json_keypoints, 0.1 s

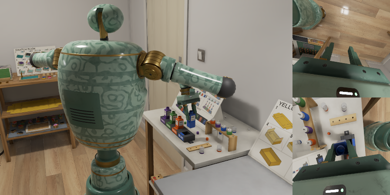R 269 -357 123, -21 -26 -94, -74 67 -2, 33. L 418 385 177, 0 -1 -100, 71 71 0, 46. Base. Camera -1006 -668 691, 86 38 -33, 40 -92 -3
{"right": {"points": [294.3, -326.2, 236.0, 288.4, -374.9, 123.3, 249.1, -339.1, 122.4]}, "left": {"points": [418.2, 386.3, 297.5, 441.7, 408.7, 177.3, 395.0, 361.9, 177.6]}, "base": [0.0, 0.0, 0.000]}

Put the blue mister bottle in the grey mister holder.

{"right": {"points": [289.2, -310.4, 220.1, 269.3, -346.1, 106.8, 255.1, -332.0, 106.6]}, "left": {"points": [418.1, 386.4, 297.4, 441.6, 408.7, 177.3, 394.9, 361.9, 177.6]}}
